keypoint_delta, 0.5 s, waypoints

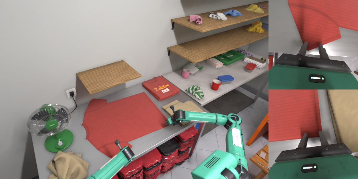R 294 1091 956, -23 87 43, 88 0 48, 41. L -87 1086 643, -24 87 44, 88 0 47, 41. Base. Camera 1974, 0 61 79, 100 -1 0

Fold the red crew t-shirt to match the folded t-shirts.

R501516503 L499518498
